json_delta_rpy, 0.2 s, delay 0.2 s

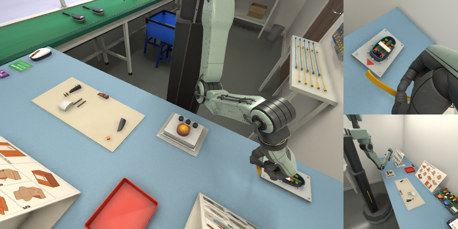R 538 198 122, -2 -10 -99, 35 93 -11, 0, tips 22 46 129, 25 63 131, 8 54 78, -14 51 69. Base. Camera 766 -151 621, -64 6 -76, -4 99 11

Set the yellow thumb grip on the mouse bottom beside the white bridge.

{"arm": {"position": {"x": 4.7, "y": 38.5, "z": -5.9}, "rotation": {"roll": 1.2, "pitch": 0.8, "yaw": 13.9}}}
